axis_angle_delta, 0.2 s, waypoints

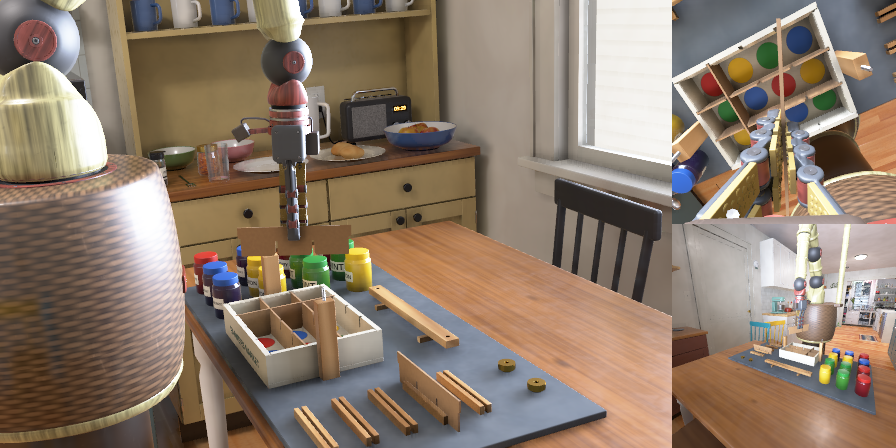R 390 90 239, -4 0 -100, -21 -98 1, 2. Camera 224 -1235 608, 17 95 -26, 98 -19 -7

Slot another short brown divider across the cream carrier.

position: -0.2 2.5 -3.2; rotation: 0.04 0.02 1.00 10.0; gripper: 0.0
